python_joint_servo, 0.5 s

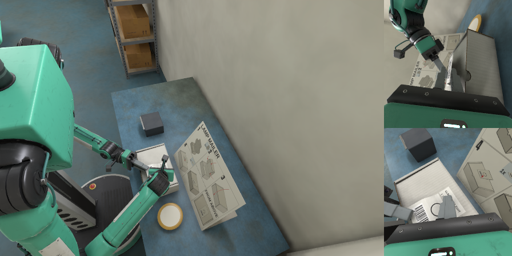R joints 0 24 -27 115 -131 68 -40, 437 -71 101, 21 65 -73, 95 -31 0, 0. L joints -25 11 -39 109 3 2 85, 352 -60 113, 76 -64 -9, -13 -2 -99, 13. Torso joints 822. Base. Camera 384 -505 1039, 22 55 -81, 96 -28 8
right.servo_j([-0.002, 0.418, -0.474, 2.003, -2.294, 1.194, -0.703])
right.gripper.move(0.000)
left.servo_j([-0.434, 0.190, -0.681, 1.900, 0.054, 0.037, 1.489])
left.gripper.move(0.013)
torso.move(0.822)
base.move(0.000, 0.000, 0.000)

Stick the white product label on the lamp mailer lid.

right.servo_j([-0.001, 0.416, -0.478, 1.993, -2.299, 1.195, -0.703])
left.servo_j([-0.459, 0.213, -0.675, 1.923, 0.057, 0.047, 1.487])
